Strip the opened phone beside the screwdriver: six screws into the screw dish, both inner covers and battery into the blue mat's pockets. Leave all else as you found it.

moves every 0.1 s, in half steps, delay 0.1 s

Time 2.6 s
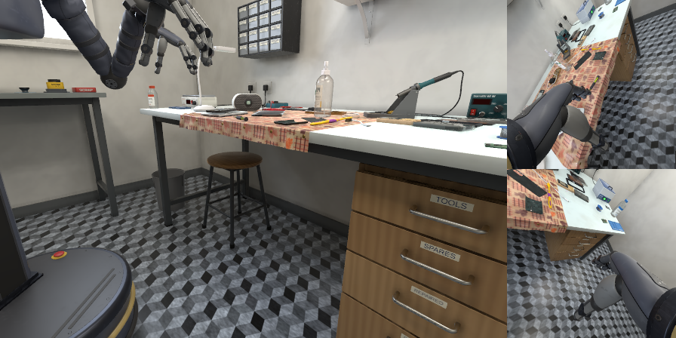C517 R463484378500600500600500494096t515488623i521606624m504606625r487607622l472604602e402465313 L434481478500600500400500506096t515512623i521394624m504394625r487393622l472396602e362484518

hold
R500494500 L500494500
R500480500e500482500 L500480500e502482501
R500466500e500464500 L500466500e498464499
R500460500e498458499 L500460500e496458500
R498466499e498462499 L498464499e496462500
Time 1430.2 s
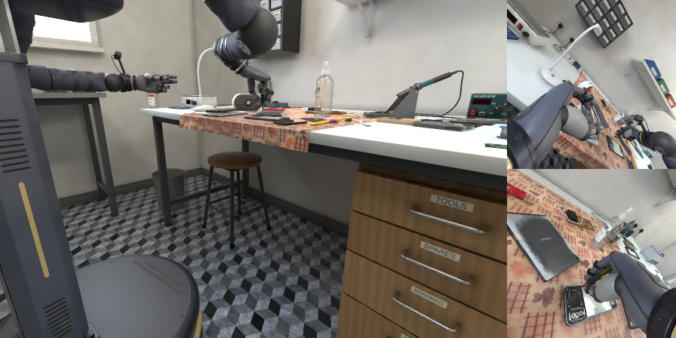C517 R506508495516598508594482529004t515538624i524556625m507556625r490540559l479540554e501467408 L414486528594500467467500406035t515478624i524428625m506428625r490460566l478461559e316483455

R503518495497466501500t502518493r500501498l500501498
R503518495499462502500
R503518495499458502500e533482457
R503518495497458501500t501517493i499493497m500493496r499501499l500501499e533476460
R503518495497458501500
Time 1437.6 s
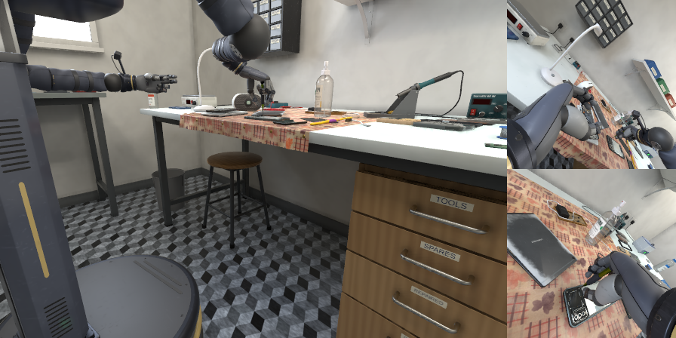C517 R507508495518598505597482514017t515531624i524564626m506562626r490540566l479539560e497469412 L414486527594500467467500406035t515478624i524428625m506428625r490460566l478461559e316483455

Rt500504500i500494500
Rt500504500i500495500
Rt501504499i500498499m500497499
Rt501511496i499496498m500494497r500500498l500500498
Rt502517493i498493496m499491495r500500497
R499518497t502517493l501500497
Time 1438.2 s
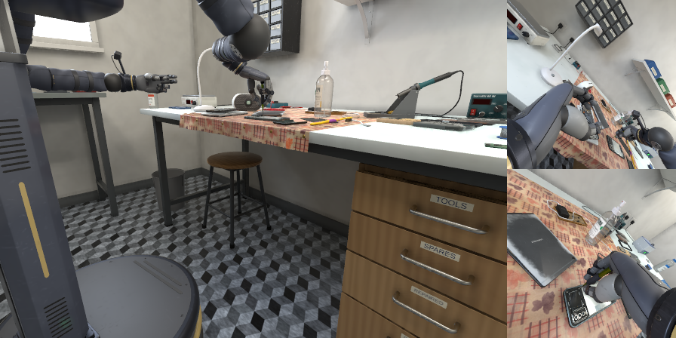C517 R507508495518598505597482514006t515536624i524558625m506556626r490540566l479539559e497469412 L414486527594500467467500406035t515478624i524428625m506428625r490460566l478461559e316483455

R499518497499498502500i498492497r500500497l501501497
R502518497499494502500t501517494i498491497m500493497r500500497
R503518495499488502500r500500497l500500498
R503518495497482501500r500500497l500500498
R503518495497478501500
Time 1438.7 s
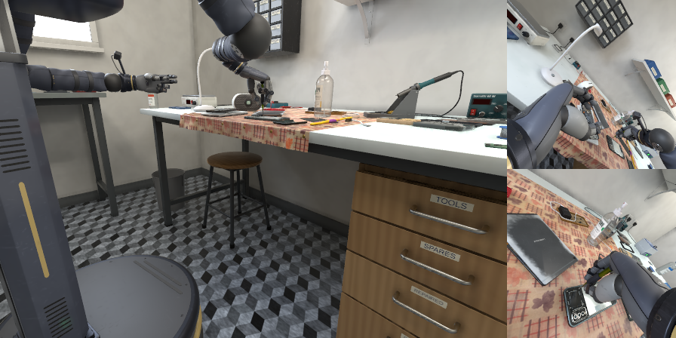C517 R506508495517598507597482518003t515538624i523557625m506554625r490540561l479540555e498469410 L414486528594500467467500406035t515478624i524428625m506428625r490460566l478461559e316483455

R502518494496474502500r500501497l500501498
R503518495498468503500
R503518495499464502500e529488462
R502518494497462501500t501517493r499501499l500501498e530484460
R503518495497460501500e529484459
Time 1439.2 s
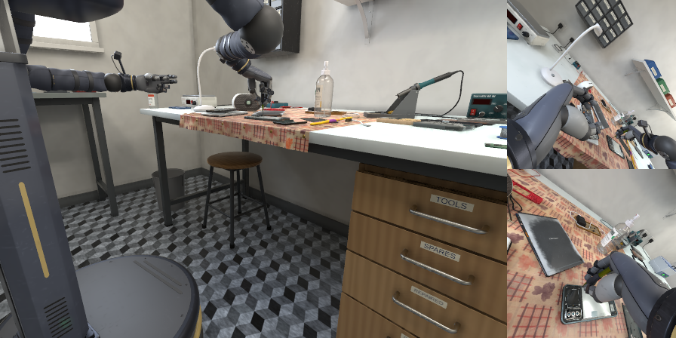C517 R507508495515598511588482544003t515538624i523557625m506554625r490541557l479540553e504467402 L414486527594500467467500406035t515478624i524428625m506428625r490460566l478461559e316483455

R503518495497458501500e530482457
R503518495499456502500r500501499
R503518495499456502500
R503518495497458501500
R503518495497458501500
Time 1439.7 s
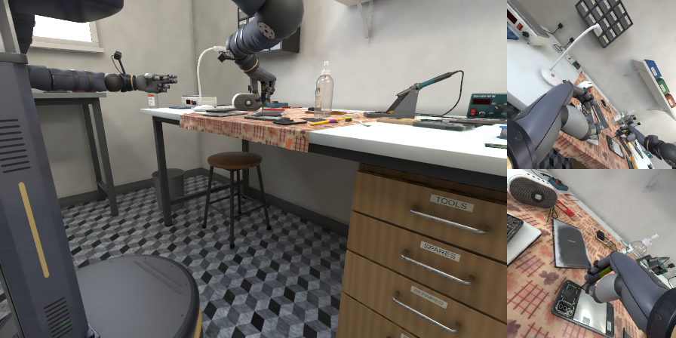C517 R507508495510598516564481574003t515538624i523558625m506554625r490542556l478541551e512461392 L414486527594500467467500406035t515478624i524428625m506428625r490460566l478461559e316483456

R505518496496458502500
R505518496498458503500
R503520495499458502500
R503520495497456501500e523462494
R502520497497456501500e523456501
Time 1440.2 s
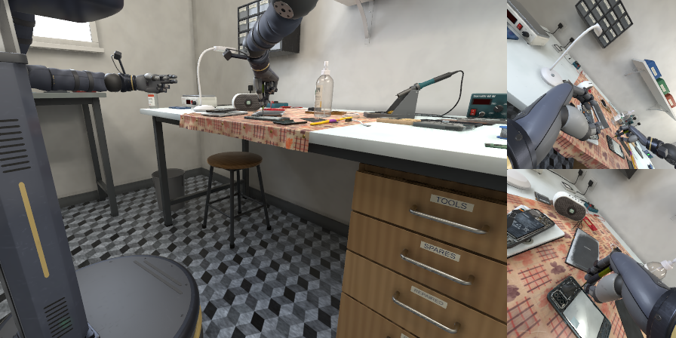C517 R507508495504598518530481594003t515538624i523557625m506554625r490542556l478541551e518453386 L414486527594500467467500406035t515478624i524428625m506428625r490460566l478461559e316483455

R502520497496458502500
R502520497496458502500
R502520497496458502500t500517494
R503520495497462501500
R504520498497462501500
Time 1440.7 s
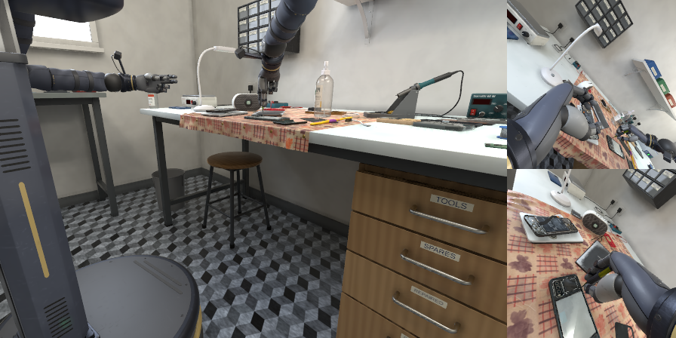C517 R507508495497598517490482598003t515538624i523557625m506554625r490542556l478541551e524439388 L414486527594500467467500406035t515478624i524428625m506428625r490460566l478461559e316483455

R504520498497460501500e491522511
R504520498497458501500e484542511
R504520498497460501500
R501520498499462502500t500516494i499491497m500494498
R501520498499464502500
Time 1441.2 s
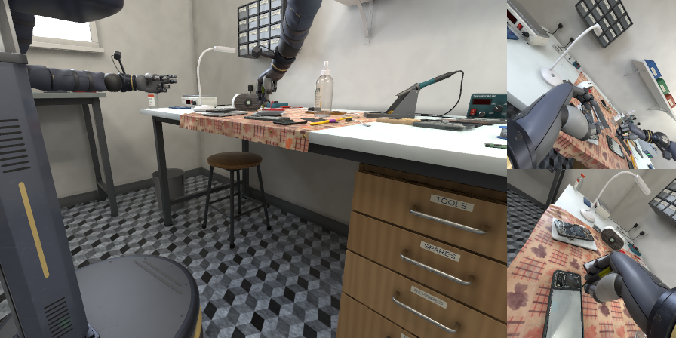C517 R508508495491598515456483588003t515538624i523557625m506554625r490542556l478541551e523441393 L414486527594500467467500406035t515478624i524428625m506428625r490460566l478461559e316483455

R501520498497468501500t499515494i499492497
R501520498497474501500t499514494i498493497m500495497
R499518497497478501500t500512495i498494498
R499518497498482499500
R501518498498486499500t501516494i498493497m499494497
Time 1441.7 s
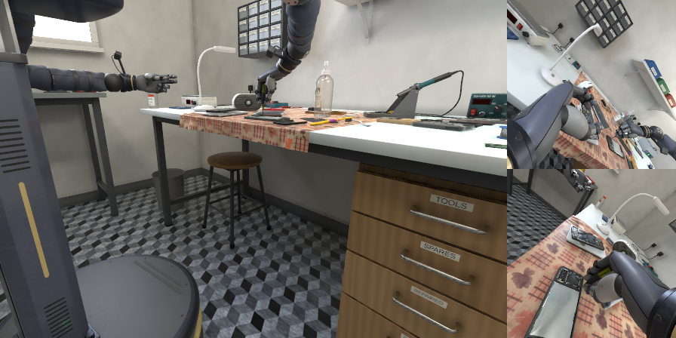C517 R508508495487598512434482573003t514537624i524557625m506555625r490542556l478541551e520445399 L414486527594500467467500406035t515478624i524428625m506428625r490460566l478461559e316483455

Rt501517494i498492497m499493497
Rt502518493
hold
hold
Rt501512496i499494498m500496498
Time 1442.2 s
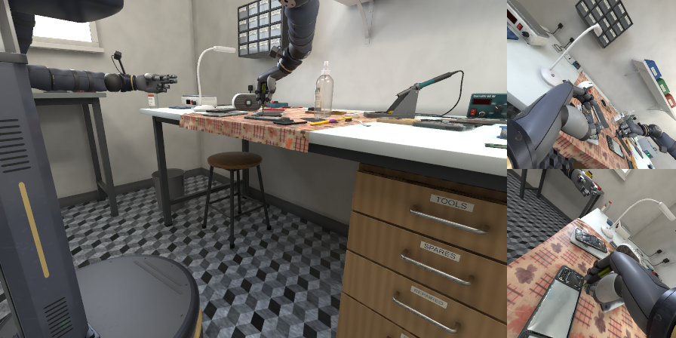C517 R508508495486598511430482569003t514538623i523557625m506554625r490542556l478541551e519445401 L414486527594500467467500406035t515478624i524428625m506428625r490460566l478461559e316483455

Rt500503499i500499499m500499499
Rt500499500i500501500m500501500
Rt500498500i500503500m500502500
Rt500497500i500504500m500504500
Rt500495500i500505500m500507500r500500501l500500501
Rt501493500i500505500m500509500r500500503l500499503
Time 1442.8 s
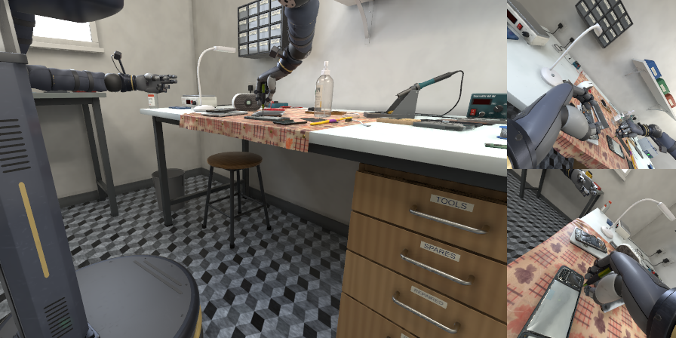C517 R508508495486598512430482569010t514534624i524560625m506558625r490542556l478541551e519445401 L414486528594500467467500406035t515478624i524428625m506428625r490460566l478461559e316483455

R500520496i500504500r500499503
Rr500498507l501498506
Rl500499504
R500520496497506501500m501500500r500500504
R502520494497524501500r500500502l500500502
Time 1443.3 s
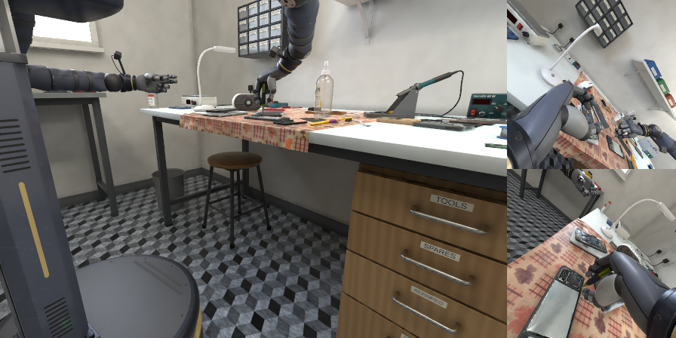C517 R508508495486598512430482569023t514528624i524565625m506566625r490540564l478539557e519445401 L414486528594500467467500406035t515478624i524428625m506428625r490460566l478461559e316483455

R500520493497540498500r500500502e514492459
R498520492497548498500l501500502e517484459
R497520493497550501500e517474466
R499520494499550502500e517464478
R499520494497544501500e513468491
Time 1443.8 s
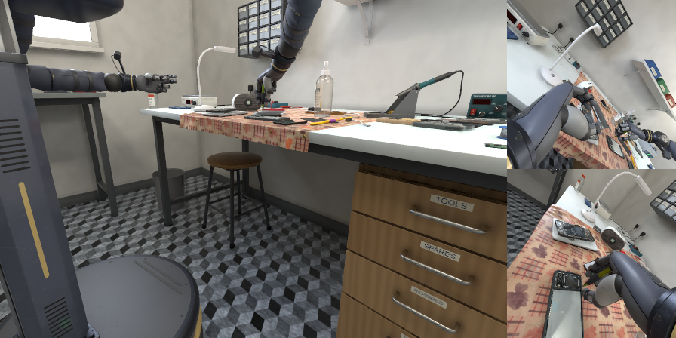C517 R508508495492598516462483591023t514528624i524565625m507566625r490540566l479539559e523440393 L414486527594500467467500406035t515478624i524428625m506428625r490460566l478461559e316483455

R497520493497538501500e506486494
R496520495497536501500e499510487
R496520495499536502500e489540481
R495520497497542501500e476572475
R498520496497554501500e463590476
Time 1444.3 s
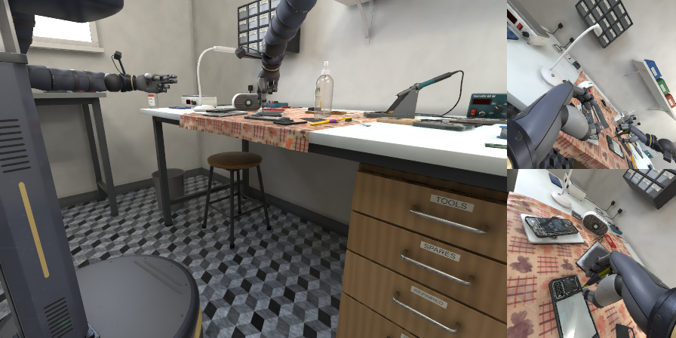C517 R507508495497598518497482598023t514528624i524565625m507566625r490540566l479539559e525439389 L414486528594500467467500406035t515478624i524428625m506428625r490460566l478461559e316483456

R500520496498564499500
R502520497498574499500
R500520500497582501500
R497520501497584501500
R497520501497584501500e442554565
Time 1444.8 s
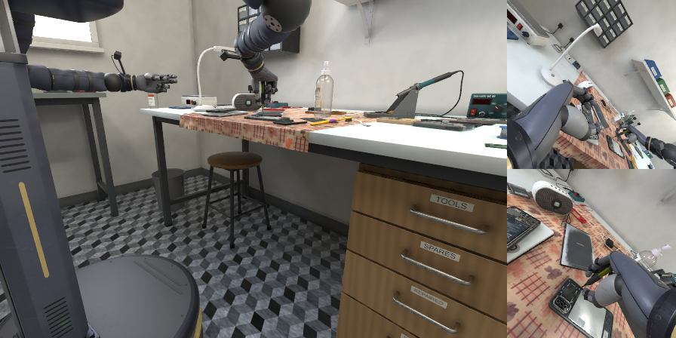C517 R507508495508598516558482579023t514528624i524565625m507566625r490540566l479539559e514459389 L414486527594500467467500406035t515478624i524428625m506428625r490460566l478461559e316483455

R497520501497584501500e440544575
R500520500497582501500e436536580
R498520499496570500500e443526570
R498520499496554500500e453514555
R501518498497532501500
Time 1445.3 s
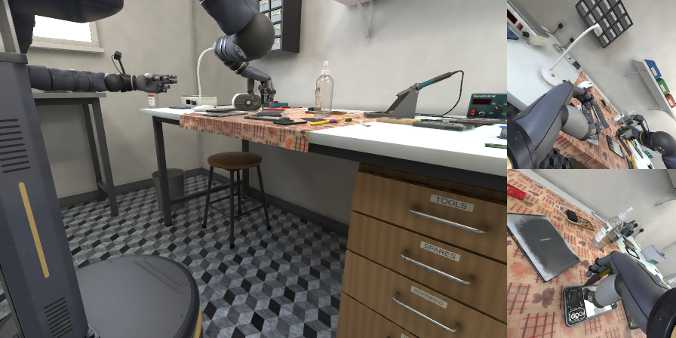C517 R506508496517598507596482522023t514528624i524565625m507566625r490540566l479539559e499469407 L414486528594500467467500406035t515478624i524428625m506428625r490460566l478461559e316483456

hold
hold
hold
hold
hold
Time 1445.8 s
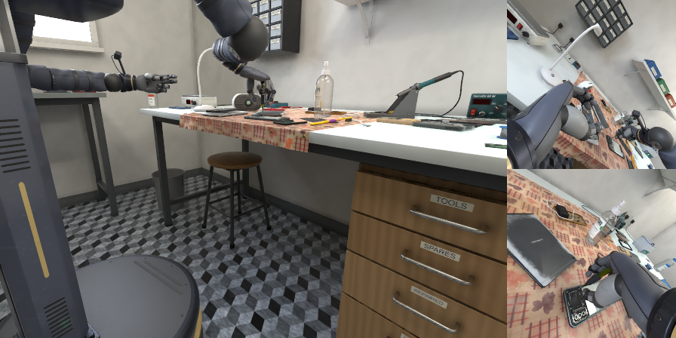C517 R507508496517598505597482513023t514528624i524565625m507566625r490540566l479539559e496470412 L414486527594500467467500406035t515478624i524428625m506428625r490460566l478461559e316483455

Rt501503500i500497500m500496500
hold
Rt500503500i500496500m500495500
Rt500503500i500496500m500495500
Rm500495500
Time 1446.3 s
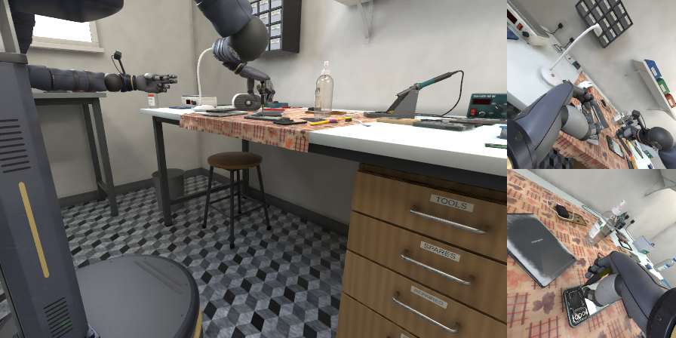C517 R507508496517598505597482513016t515531624i524562625m507561625r490540566l479539559e496470412 L414486527594500467467500406035t515478624i524428625m506428625r490460566l478461559e316483455

Rt500503500i500496500m500495500
Ri500496500
Rt500503501m499500500
Rt500503500
Rt500504500i500501500m500501500
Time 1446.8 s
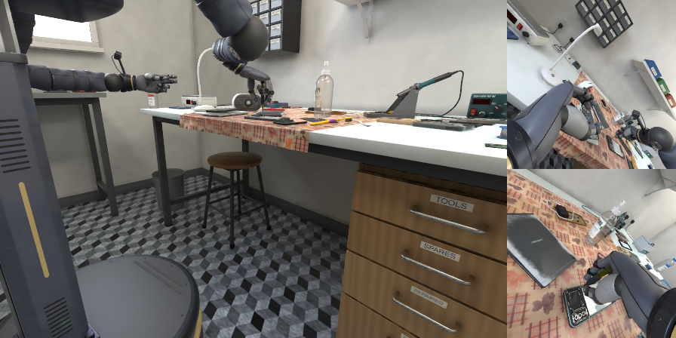C517 R507508496518598505597482513008t515534624i524557625m506557626r490540566l479539559e496470412 L414486527594500467467500406035t515478624i524428625m506428625r490460566l478461559e316483455

Rt500505498i499497499m500496498
Rt501512496i498493498m500492497r500500497l500500497
Rt502518493i498489496m499489495
Rr500500497l501500497
R499518497497498501500t502518493i498490496r500500497l501501498
R500518496497492501500m500492497l501501498
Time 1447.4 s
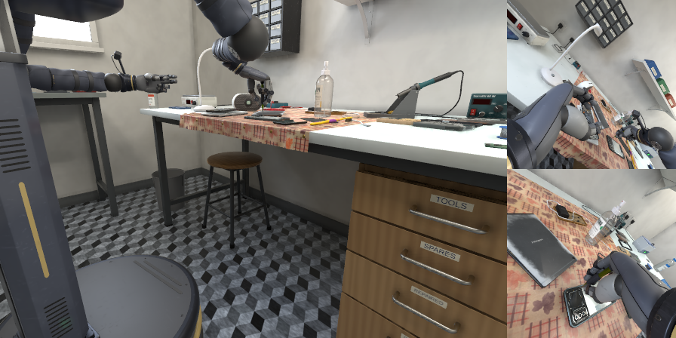C517 R507508496517598505597482513003t515537624i524556625m506554624r490540563l479539556e496470412 L414486528594500467467500406035t515478624i524428625m506428625r490460566l478461559e316483455

R502518497498486503500m500494497r500500497l500500498
R502518497498482503500r500500497l500500498
R500518496497478501500
R500518496497474501500i498490496r500501497l500501498
R502518497499470502500
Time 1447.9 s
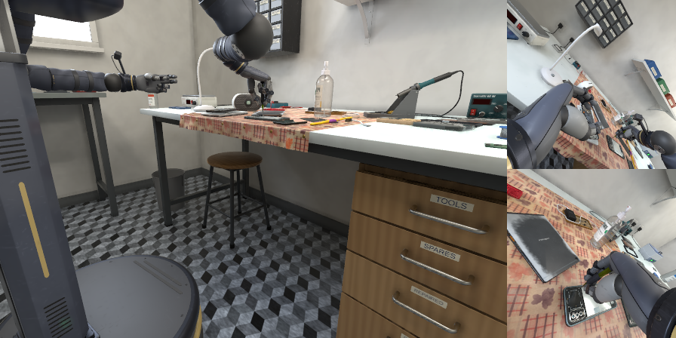C517 R506508495517598507595482527002t515537624i524556625m505553624r490540559l479540553e498469408 L414486527594500467467500406035t515478624i524428625m506428625r490460566l478461559e316483455

R502518494499464502500
R502518494499460502500m500495498r499501499l500501499
R503518495497458501500e533482460
R502518497496458502500
R502520497498458503500t501517494r500501499
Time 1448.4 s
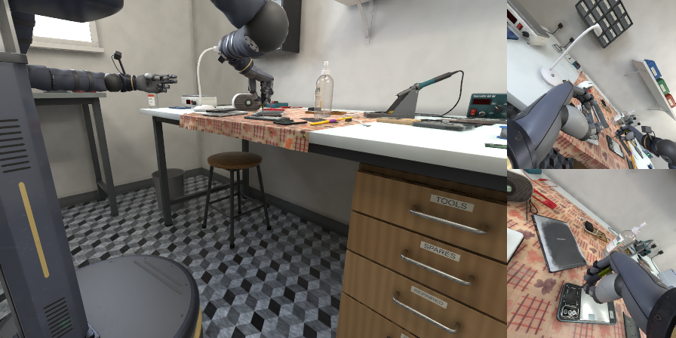C517 R507508495514598512580481557002t515537624i524556625m505553624r490542557l478542551e506466398 L414486527594500467467500406035t515478624i524428625m506428625r490460566l478461559e316483455

R502518494499458502500
R502518494499458502500
R503520495497456501500
R503520495497456501500t501515494m500495498r500501500
R503518495498458503500t501514495m500496498e525466480
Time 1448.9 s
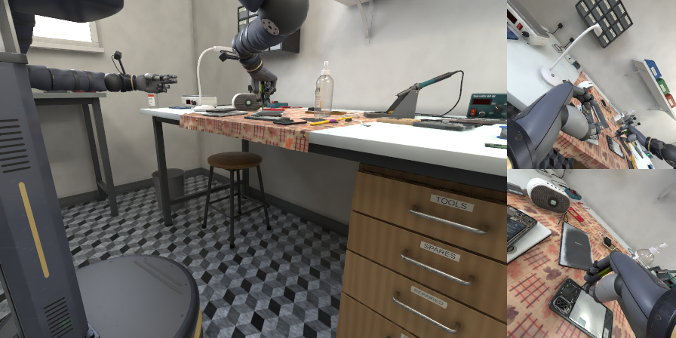C517 R507508495508598517551481584002t515537624i524556625m505553624r490542556l478542551e514460388 L414486527594500467467500406035t515478624i524428625m506428625r490460566l478461559e316483455

R503520495498458503500t501513495i498491496e526462486
R502520497497458501500i498491497
R502520497497458501500
R503520495496456502500t502514495
R503520495496456502500t502515494i497491496
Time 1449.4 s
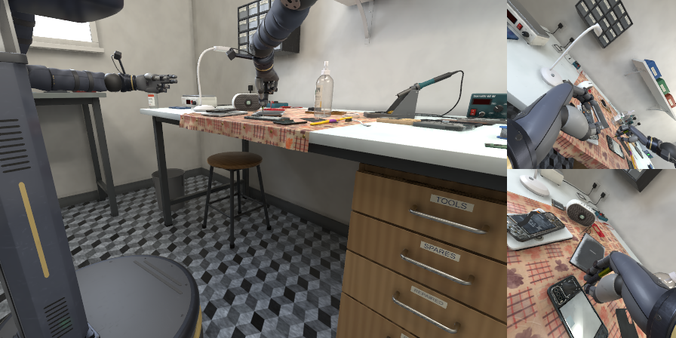C517 R507508495502598518514481597002t514537624i524555625m505554625r490543556l478542551e520449385 L414486527594500467467500406035t515478624i524428625m506428625r490460566l478461559e316483455

R503520495496458502500t502515495i497490496m501494498
R503520495496460502500
R505520496497462501500
R503520495497460501500
R502520497497458501500t501513496i498491497m500496498
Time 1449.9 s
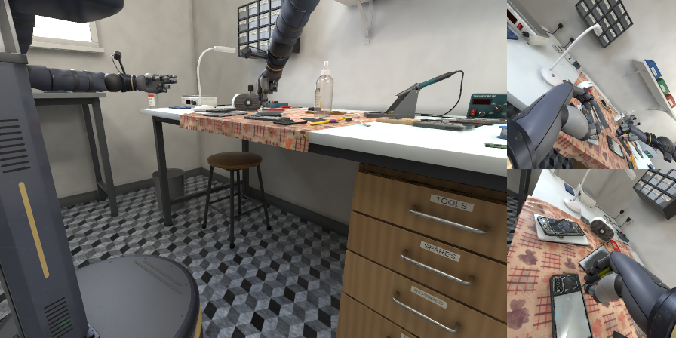C517 R508508495495598517476482595003t515537624i524556625m506553625r490543556l478542551e525438390 L414486528594500467467500406035t515478624i524428625m506428625r490460566l478461559e316483455

R500520496497458501500t501511496i498492497m500497499
R500520496497462501500t500509497i498492497m500499499
R500520496497466501500t499507498i498493498m499500500
R499520497497468501500
R499520497497472501500i498492497
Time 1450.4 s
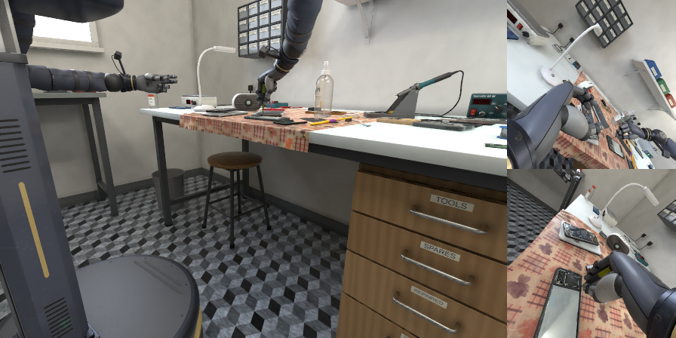C517 R508508495489598515444482581003t517537624i524557626m506553625r490543556l478542551e522443395 L414486528594500467467500406035t515478624i524428625m506428625r490460566l478461559e316483455

R500520496497478501500t498507497i499492497m501501500
R500518496496484500500t497506498m501501501
R500518496496488500500t497507498i499491497
R499518497497492501500t498509497i498490496m500498499
Rt500510497
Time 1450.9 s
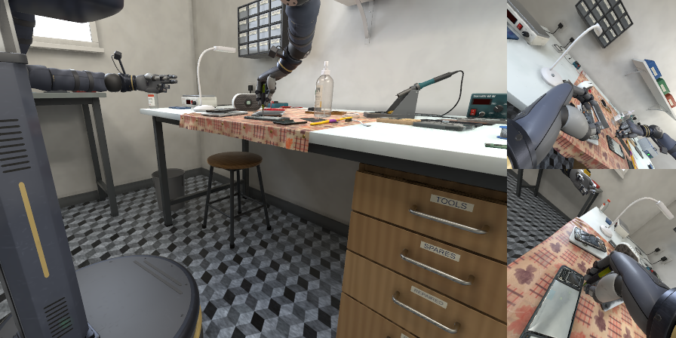C517 R508508495487598512430482569004t515537624i524556626m506554626r490543556l478542551e520445400 L414486528594500467467500406035t515478624i524428625m506428625r490460566l478461559e316483455

Rt500508497i498493497
Rt501508498i498494498m500497499
R500518496i498493498
Rt502510497i498495498m500494497
Rt502509497
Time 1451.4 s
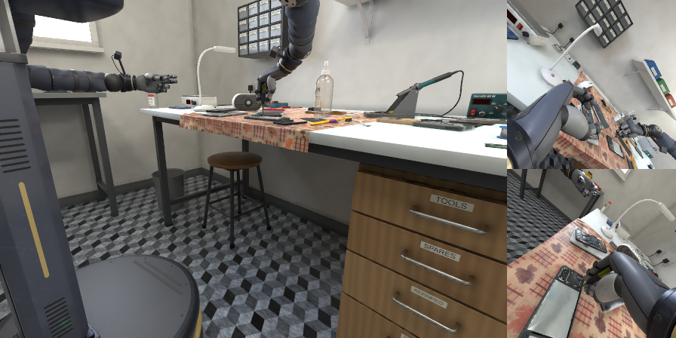C517 R508508495486598512429482569003t514537624i524555625m506555626r490543556l478542551e520445401 L414486528594500467467500406035t515478624i524428625m506428625r490460566l478461559e316483455

Rt502507498i498496499m500496498
Ri499496499
Ri499495498
Ri499495498
Ri499496498
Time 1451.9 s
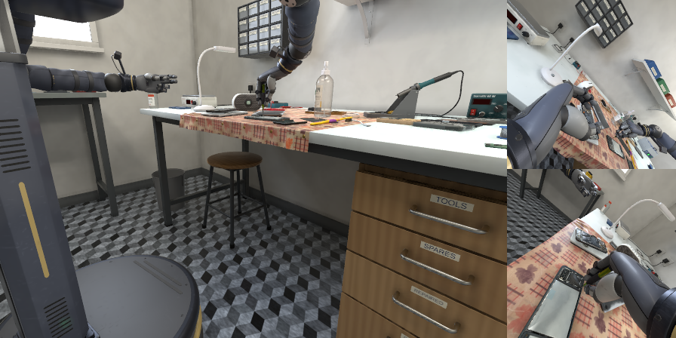C517 R508508495486598512429482569004t514536624i524556626m506555625r490543556l478542551e520445401 L414486528594500467467500406035t515478624i524428625m506428625r490460566l478461559e316483455

hold
R499514497
R498510499t501508497i498495498
R498506499t501509497i498494498m500495498
R497504501t501510497
R498502499t502513496i499493498m499494497
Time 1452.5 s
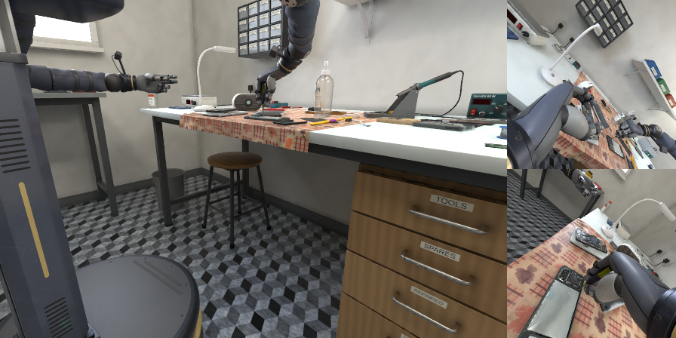C517 R508508495486598511429482569004t514536624i524556625m506555625r490543556l478542551e520445401 L415486528594500467467500406035t515478624i524428625m506428625r490460566l478461559e316483455

R498500499
R500498500t502512496
R500494500t501507498i499496498m500497498
R500492500t501505498m501499499
R500494500r500500501
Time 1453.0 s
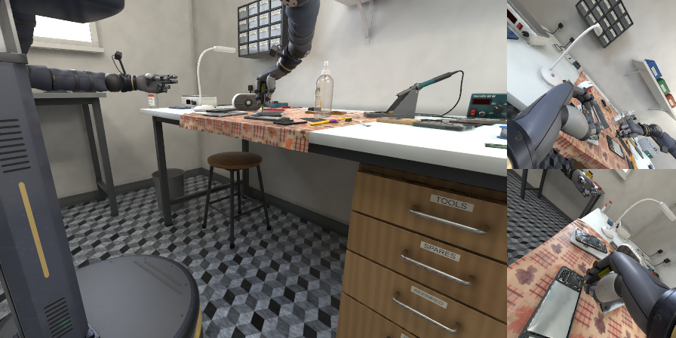C517 R508507495486598511429483569003t514537624i525556626m505553625r490543556l478542551e520444401 L415486528594500467467500406035t515478624i524428625m506428625r490460566l478461559e316483456

R500494500i498495498r500499501l501499501
Rt501508498i498494498m500497499
R500498500t501510497i498493498m500496499
Rt501511497i498492498r500501499l500501499
Rt501510497
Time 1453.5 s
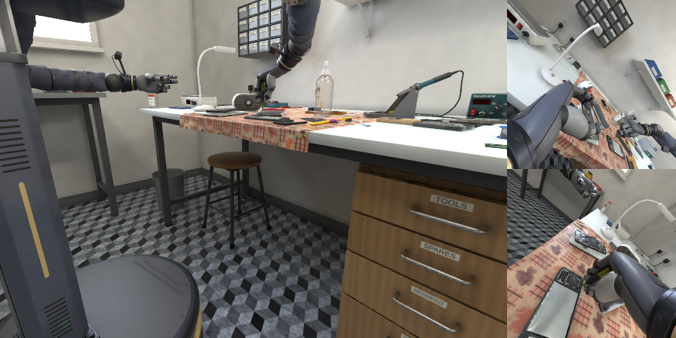C517 R508506495486598511429483569003t514537624i524557625m506554625r490542557l479541552e520444401 L415486528594500467467500406035t515478624i524428625m506428625r490460566l478461559e316483456

Rt500509497i498494498
Rt500506498i498495498m500498499
Rt500504499i499496499m500499500
Rt500503499m500500499r500499502l500499502
Ri499496499
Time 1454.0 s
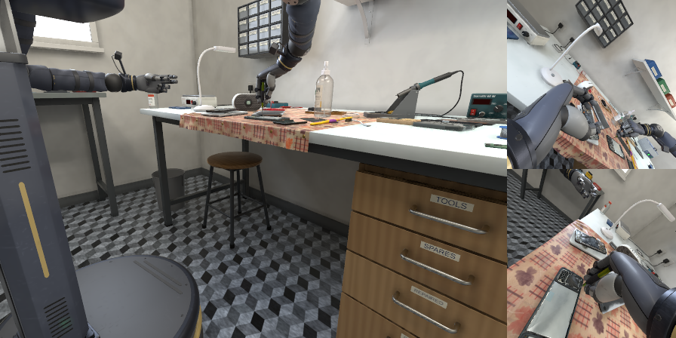C517 R508506495486598511429483569004t514536624i524557626m507553625r490543556l478542551e520444401 L415486528594500467467500406035t515478624i524428625m506428625r490460566l478461559e316483456

Rm500500499r500499503l501499503
Rl501499502
Ri499496498m500499500
Rt500505499i499495498m500498500
Rt501506498
